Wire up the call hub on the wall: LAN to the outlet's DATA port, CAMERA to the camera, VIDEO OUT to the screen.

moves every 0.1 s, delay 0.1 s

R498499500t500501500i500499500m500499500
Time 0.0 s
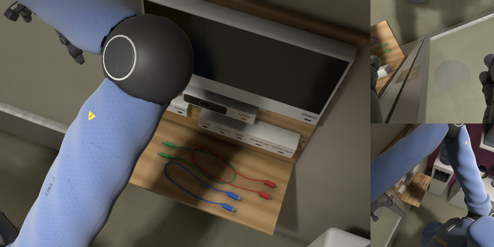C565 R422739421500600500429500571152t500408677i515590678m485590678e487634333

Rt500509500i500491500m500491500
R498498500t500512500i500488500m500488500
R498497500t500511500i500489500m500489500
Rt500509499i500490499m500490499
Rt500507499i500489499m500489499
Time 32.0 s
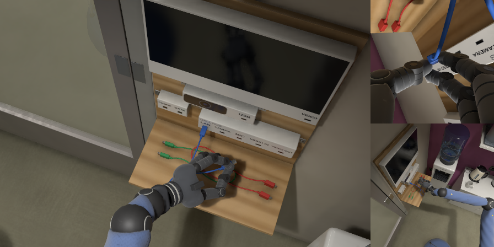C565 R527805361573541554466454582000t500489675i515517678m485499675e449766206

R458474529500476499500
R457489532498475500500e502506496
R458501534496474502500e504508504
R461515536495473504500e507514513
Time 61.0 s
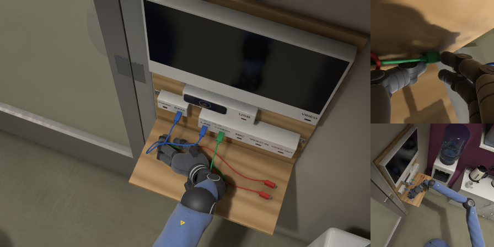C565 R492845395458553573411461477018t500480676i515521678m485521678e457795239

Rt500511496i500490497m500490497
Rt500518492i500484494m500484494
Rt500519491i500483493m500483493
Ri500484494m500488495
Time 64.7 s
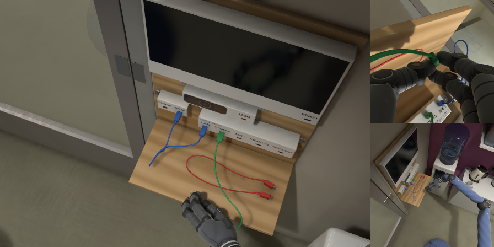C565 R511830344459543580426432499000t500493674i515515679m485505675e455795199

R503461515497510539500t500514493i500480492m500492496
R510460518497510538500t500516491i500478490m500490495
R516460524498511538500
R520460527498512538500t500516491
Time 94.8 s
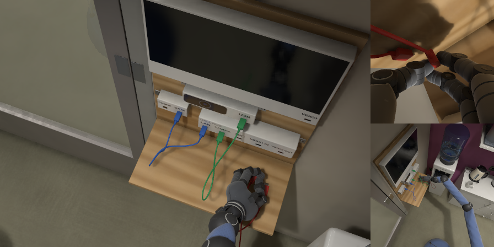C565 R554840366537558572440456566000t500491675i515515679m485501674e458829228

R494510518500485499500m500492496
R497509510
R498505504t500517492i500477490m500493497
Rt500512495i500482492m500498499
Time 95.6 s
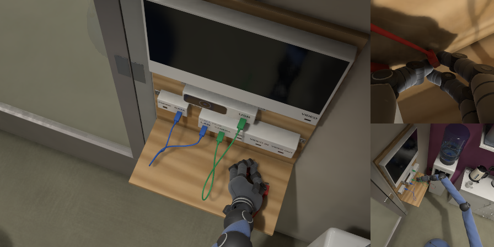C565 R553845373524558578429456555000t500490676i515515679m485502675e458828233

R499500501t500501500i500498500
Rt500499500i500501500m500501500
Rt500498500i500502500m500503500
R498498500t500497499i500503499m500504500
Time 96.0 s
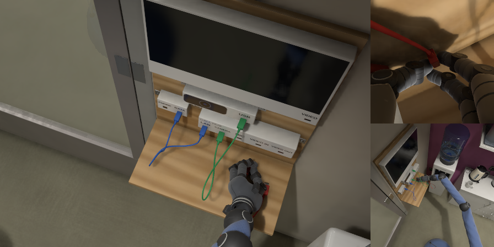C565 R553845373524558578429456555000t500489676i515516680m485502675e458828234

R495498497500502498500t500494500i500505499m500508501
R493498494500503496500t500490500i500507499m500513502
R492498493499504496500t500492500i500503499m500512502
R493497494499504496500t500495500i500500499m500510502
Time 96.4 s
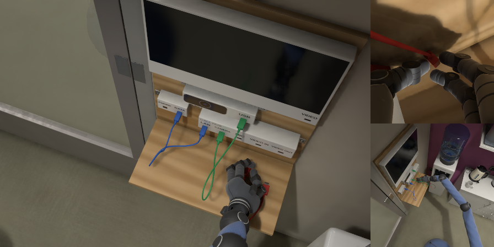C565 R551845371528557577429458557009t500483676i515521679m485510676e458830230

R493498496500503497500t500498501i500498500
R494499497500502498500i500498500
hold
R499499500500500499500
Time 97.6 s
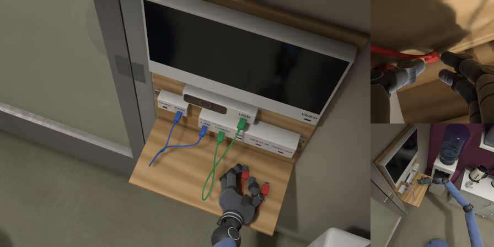C565 R548845366529549583420465549022t500477677i515522678m485522678e457839218

R498501501t500499500
hold
Rt500504500i500495500m500495500
hold
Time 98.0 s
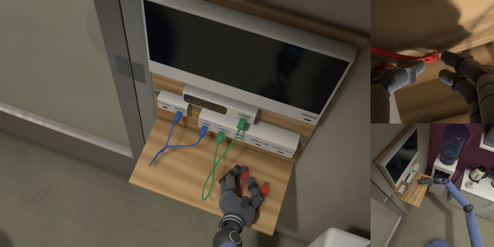C565 R548845366527547584418466546022t500477676i515522678m485522678e456840217

Rt500505500i500495500m500494500
Rt500505500i500494500m500494500
Rt500499500i500499500m500494500
Rm500494500
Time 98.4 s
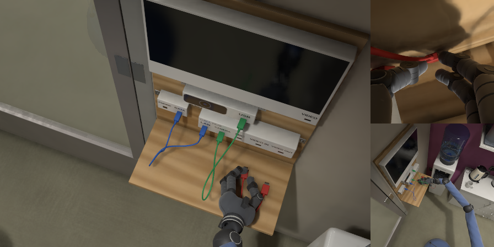C565 R548845366527547584418465546013t500481677i515518679m485515678e456840217

Ri500500499m500494500
Rm500494500
Rt500509497i500491497m500494497
Rt500517493i500484494m500489494
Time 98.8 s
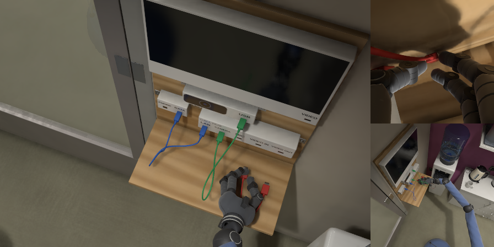C565 R548845366527547584418465546009t500481676i515519678m485507678e456840217

Rt500524489i500479491m500486491
Rt500516493i500482493m500493496
Rt500511496i500483494m500499500
Rt500505499i500486496m500505503
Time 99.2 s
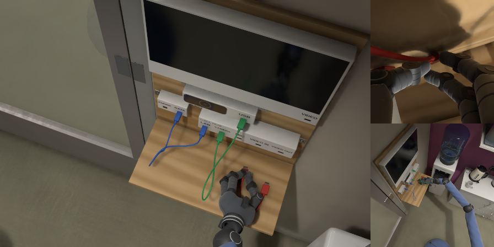C565 R548846366527547584418465546001t500486675i515519679m485498672e456840217

hold
Rt500505498i500490497m500502501
Rt500503499i500497499m500499499
Rt500501499i500501500
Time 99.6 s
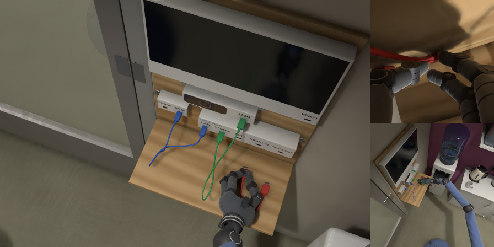C565 R548846366527547584418465546005t500483676i515519679m485502675e456840217

Rt500499499i500503500m500500499
Rt500498499i500503499m500502499
Rt500497500i500503500m500503500
Ri500503500
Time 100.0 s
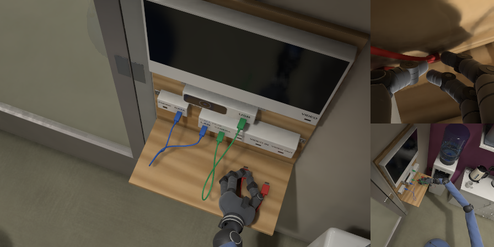C565 R548846366527547584418465546008t500482675i515522679m485503673e456840217

Rt500498500i500501500
Rt500496500m500505501
Rt500494501i500499500m500514503
R500499502t500493501m500515503
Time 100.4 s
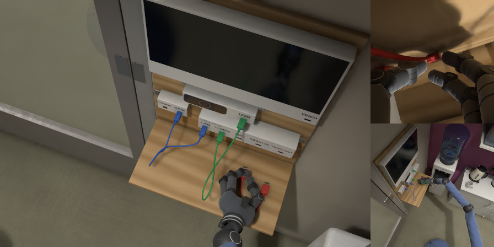C565 R548846366527547584418465546012t500480675i515524679m485506674e456840217

R500500504t500493502i500499500m500513503
R500501505t500493502
R500503504
R500504502t500493502i500499499m500502501
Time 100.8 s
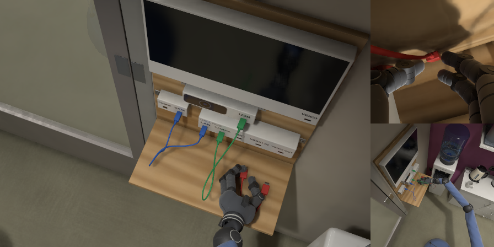C565 R548845367527547584418466546023t500476676i515523679m485520677e456840218

R500505502500500501500
Rt500501501i500494499m500496500
Rt500502501i500495500
R499504502t500502501m500495500
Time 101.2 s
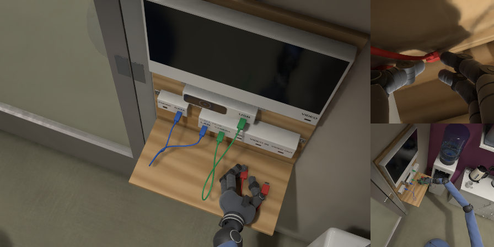C565 R548845367528547584418465546020t500478675i515520678m485520678e456840218

Rt500502501i500496500m500496500
Rt500497501i500501500m500496500
Rt500497501i500501500m500496500
Rm500496501
Rm500496501
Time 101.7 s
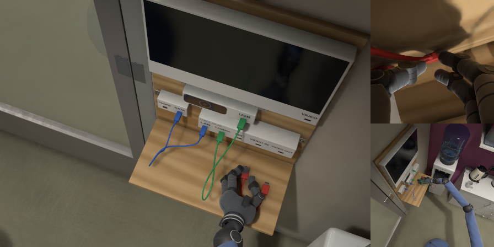C565 R548845367528547584418465546015t500479676i515519678m485513678e456840218

Rm500495500
Rt500499500i500498499m500499499
Rt500508497i500491497m500493496
Rt500517494i500485495m500488494
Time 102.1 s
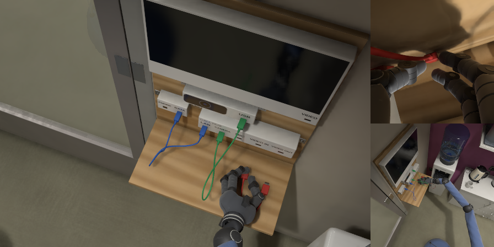C565 R548846367528547584418465546012t500479675i515519678m485509678e456840218

Rt500522491i500481493m500484492
Rt500519492i500481492
Ri500478491m500493497
Ri500477491
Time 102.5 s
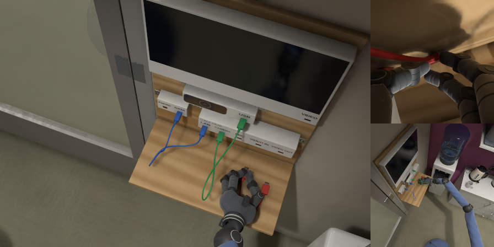C565 R548846367527547584419465546001t500485674i515519678m485498672e456841218

hold
Rm500495498
hold
R498500502
R498496502
R499490502
R499482501t500514494i500478491m500496498
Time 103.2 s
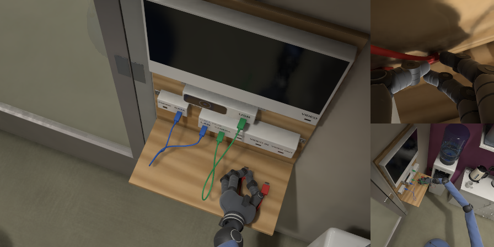C565 R548845367527547584419465546000t500485674i515519678m485497672e456840219

R503474498t500509497i500482493m500501500
R512468492499500500500t500504499i500486495m500504502
R519462487
R523454484499500501500
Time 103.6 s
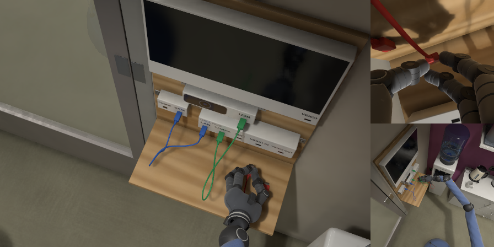C565 R553832364527547584419465546003t500484675i515519678m485500674e458829220

R523449485499500502500
R523446489499500503500t500508497i500486495m500499500
R520453495500499503500t500507498i500487496m500500501
R514467499500499503500t500509497i500485495m500498500
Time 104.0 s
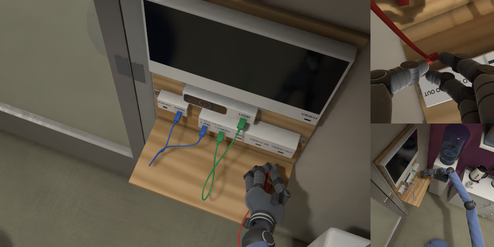C565 R562813359524548584419462545004t500483675i515519678m485500674e459813226

R507483500t500511496i500483494m500497499
R502492500t500506498i500487495m500501500
hold
hold
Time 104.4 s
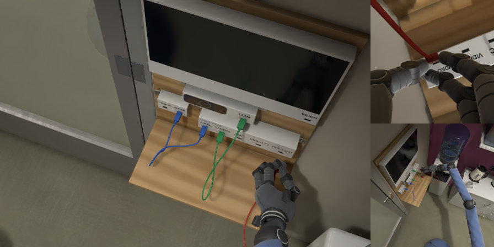C565 R565806358523549584420460545003t500483676i515519679m485500675e458801233

hold
R498498506498500493500
R498497511497500487500
R499498512498500490500
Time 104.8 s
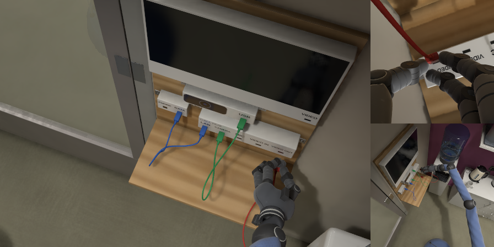C565 R565806360526549583417466545004t500483676i515519679m485501675e458802232

R501498509
R501499508
R501499507
R501499506
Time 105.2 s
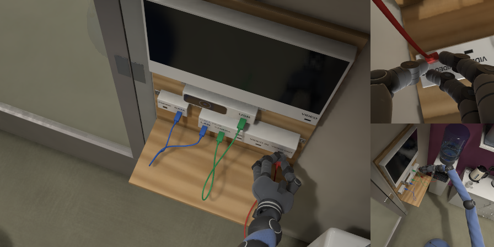C565 R566806364529548583416472546004t500483676i515518679m485501675e458802234

R500499505t500508497i500486495m500499499
R499500505t500511495i500485494m500497498
Rt500514494i500484494m500495498
R499500504t500516493i500482493m500494498
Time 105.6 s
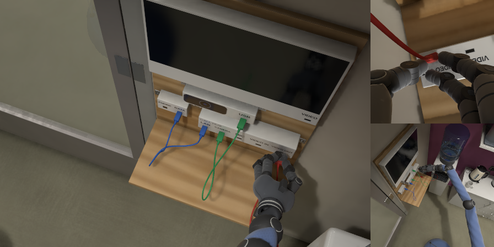C565 R567806364529548583416472546003t500483675i515518678m485499673e458801235

Rt500518492i500480492m500494497
Rt500520491i500478491m500494497
hold
Ri500477491
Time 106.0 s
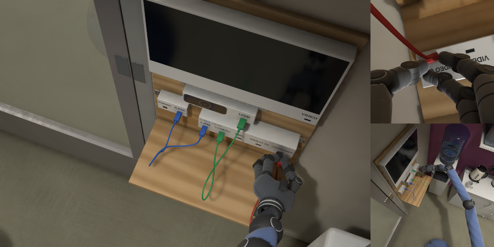C565 R567806364529548583416472546001t500484675i515518678m485496673e458801235

hold
hold
hold
R499500503502501501500
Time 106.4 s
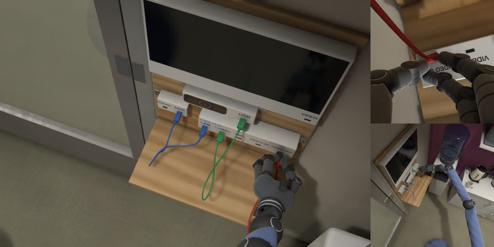C565 R567806364529548583416472546000t500484675i515518678m485496673e458801235

R499501503504502503500
R499502503505503504500
R499500503505503504500
R499499503504502502500
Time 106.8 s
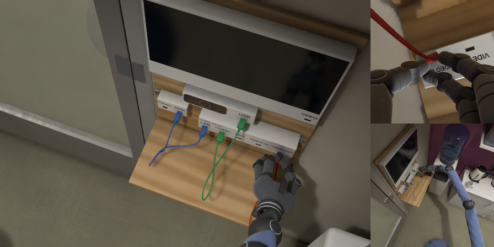C565 R567806364529545584419464547000t500484675i515518678m485496673e458806233

hold
hold
R499499504
hold
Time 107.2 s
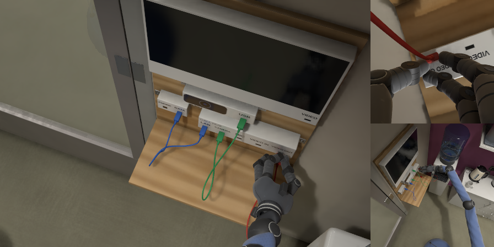C565 R567806364530544585420463547000t500484675i515518678m485496673e458807232

R500500505
R502500511
R503499514
R502500513t500520491i500479492
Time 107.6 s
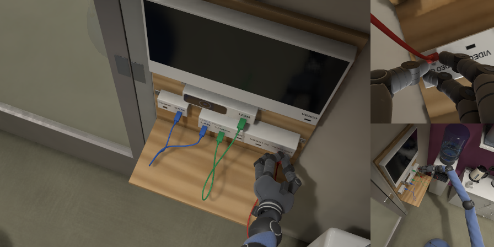C565 R568806366529544585419463546000t500485675i515518678m485496673e458806235

hold
R501501507
hold
hold
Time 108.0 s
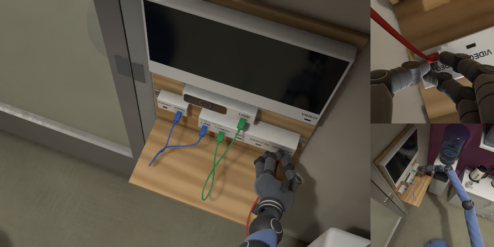C565 R568806366529544585420463547000t500485675i515519678m485496673e458806236

R499500504
R498500501
R498500500
R498499499
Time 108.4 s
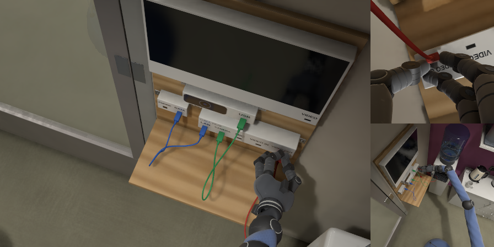C565 R567806366529544585419463547000t500485675i515519678m485496673e458806235

hold
hold
hold
R498499500
hold
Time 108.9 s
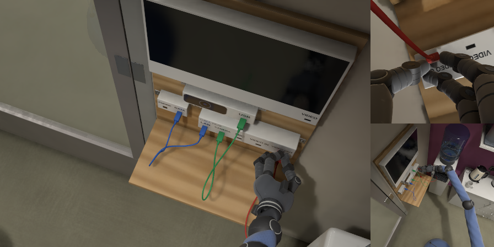C565 R567806366530543585419463547000t500485675i515519678m485496673e458807234

R498498499
R498498499i500477491m500494497
hold
hold
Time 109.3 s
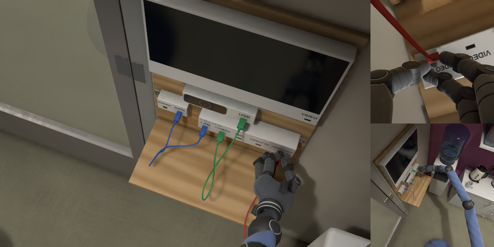C565 R567806365530543585419463547000t500485675i515519679m485496673e458807233

Rt500517492i500478492m500495497
R499498500t500508497i500490497m500498499
Rt500499500i500501500m500501500
Rt500498500i500502500m500502500
Rt500497500i500503500m500503500
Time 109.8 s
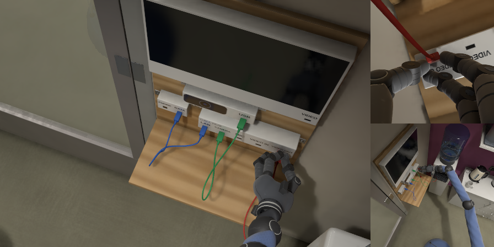C565 R567806365530543585419463547002t500485675i515520679m485497673e458807233

Rt500497499i500503499m500504500
Rt500491500i500507499m500514502
R498499501t500493501i500505499m500522504
Ri500501499m500521504
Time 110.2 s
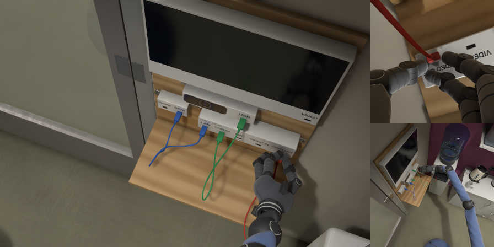C565 R567806365530543585420463547015t500478675i515526678m485505674e458807233

Rt500498501i500498500m500515503
hold
Ri500498500
Rm500502501
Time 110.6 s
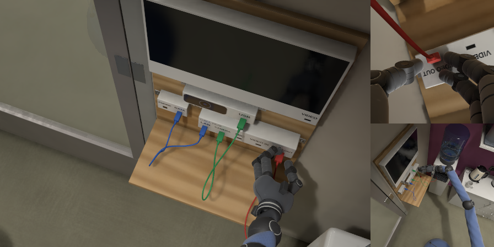C565 R567806365530543585420463547027t500475676i515526678m485523677e458807233

hold
R498498501t500499500m500502501
R498496500
R497493498m500502501
R496490495
R495486491
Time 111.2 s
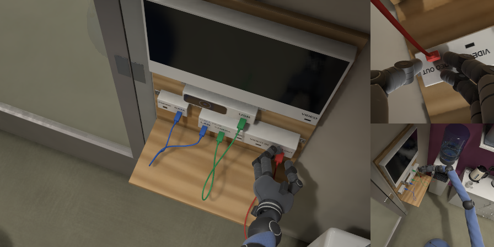C565 R567805364530543585420463547028t500474676i515525678m485524678e458807233

R494480487
R493475484m500500499
R493473482
R493475483
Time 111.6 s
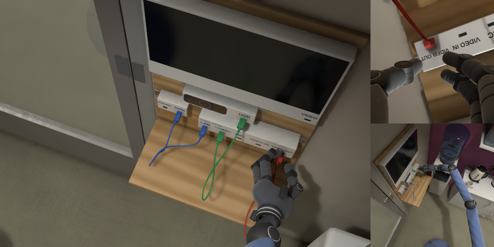C565 R565796358530543585420464547028t500474676i515525678m485525678e458803226

R493478486
R495485491
R497493497
R499498501
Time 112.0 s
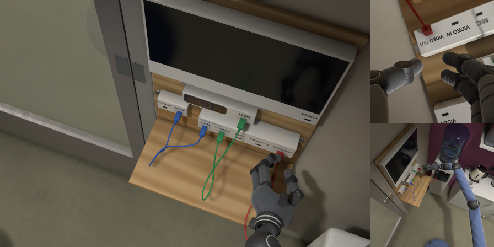C565 R563788352530543585420464547028t500474676i515525678m485525678e458800223

hold
hold
R497498501
R496498501 B501499499
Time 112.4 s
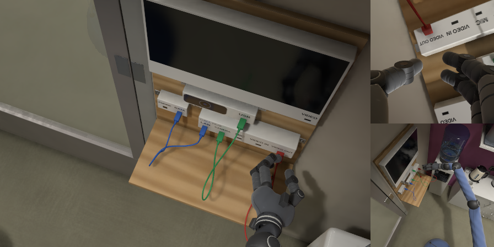C565 R563788352530543585420463547028t500474676i515525678m485525678e458800223

R495499501 B503499500
R494499501 B505499500
R492500503 B507499500
R490499503 B508498500
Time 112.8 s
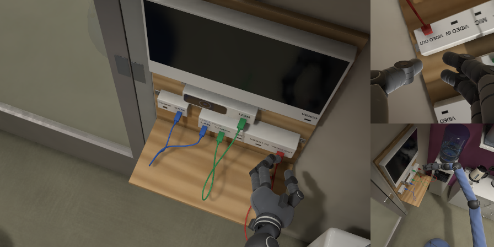C565 R563788352530543585420463547028t500474676i515525678m485525678e460801221

R489499503 B510497500
R488498502 B511497500
R487499502 B512497500
R485499504 B513497500
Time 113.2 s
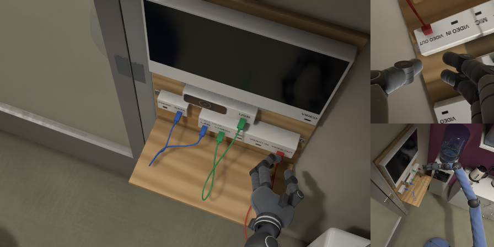C565 R563789352530543585420463547028t500474676i515525678m485525678e465804218

R484498504 B514497500
R484499504 B515496500
R483499504 B516496500
R482499503 B516496500
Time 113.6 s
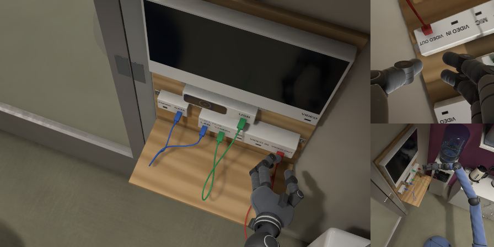C565 R563788352530543585420464547028t500474676i515525678m485525678e471807214

R482498504 B516496500
R482498504 B516496500
R483499503 B516496500
R484500503 B515496500
